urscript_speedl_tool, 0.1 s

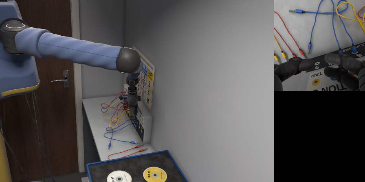R 28 967 1536, 6 100 -1, 7 1 100, 20, tips 0 -22 159, 15 20 160, -15 21 160. Base. Camera 1144, 3 45 89, 100 -6 0

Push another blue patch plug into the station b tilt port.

speedl(in_tool([-0.022, -0.104, 0.182, 0.02, -0.03, 0.14]), a=5)
rq_move(221)
set_thumb([0.000, 0.000, 0.000])
set_index([0.000, 0.000, 0.000])
set_middle([0.000, 0.000, 0.000])
set_base([0.000, 0.001, 0.01])
